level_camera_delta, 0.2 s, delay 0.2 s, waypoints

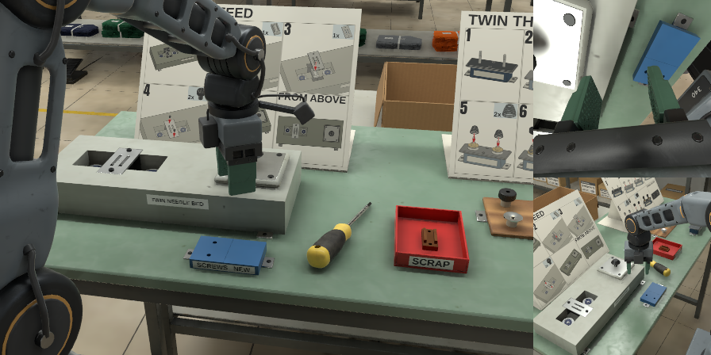R -50 413 770, -1 100 0, 31 0 -95, 52. Base. Camera 516, -1 48 88, 100 1 0

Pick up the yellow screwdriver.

R589501457500444500500 B501500500
